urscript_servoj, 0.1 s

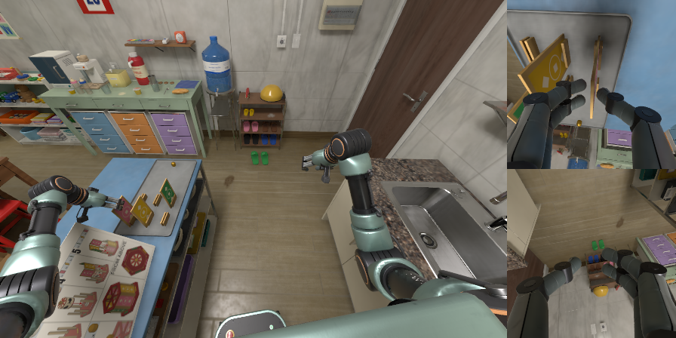R joints 20 20 117 20 -106 -66, 563 -305 319, 50 0 -87, 23 97 13, 26, tips 0 -22 146, 12 21 146, -12 21 147. L joints 34 35 52 43 -78 -123, 611 511 153, 31 -15 -94, 20 98 -9, 13, tips 0 15 145, 12 -15 146, -12 -15 146. Torso joints 842. Base. Camera 134 -11 803, 68 -10 -73, -15 -99 0
servoj([0.3569, 0.3406, 2.0368, 0.3524, -1.8428, -1.1487]) # right
rq_move(202) # right
set_thumb([0.000, -0.022, 0.146]) # right
set_index([0.012, 0.021, 0.146]) # right
set_middle([-0.012, 0.021, 0.147]) # right
servoj([0.6002, 0.6094, 0.9094, 0.7546, -1.3534, -2.1445]) # left
rq_move(229) # left
set_thumb([0.000, 0.015, 0.145]) # left
set_index([0.012, -0.015, 0.146]) # left
set_middle([-0.012, -0.015, 0.146]) # left
set_torso([0.842])
set_base([0.000, 0.000, 0.0000])

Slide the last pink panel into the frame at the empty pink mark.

servoj([0.3565, 0.3411, 2.0377, 0.3530, -1.8430, -1.1481]) # right
servoj([0.6026, 0.6022, 0.8840, 0.7502, -1.3313, -2.1579]) # left
rq_move(225) # left
set_thumb([0.000, 0.017, 0.146]) # left
set_index([0.012, -0.015, 0.147]) # left
set_middle([-0.012, -0.016, 0.147]) # left
set_base([0.000, 0.000, -0.0002])
